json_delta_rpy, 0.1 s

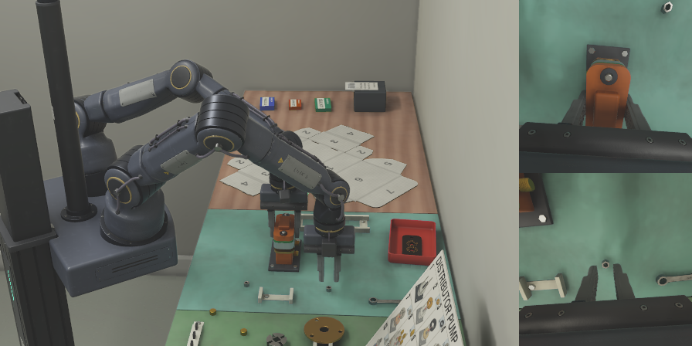R 399 -477 902, 0 0 -100, 82 -57 0, 23. L 388 -300 931, 0 0 -100, -82 57 0, 48. Base. Camera -436 -1711 1911, 42 79 -45, 87 -49 -3

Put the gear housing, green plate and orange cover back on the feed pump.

{"left": {"position": {"x": 0.2, "y": -0.1, "z": -0.9}, "grip": 0.35}}
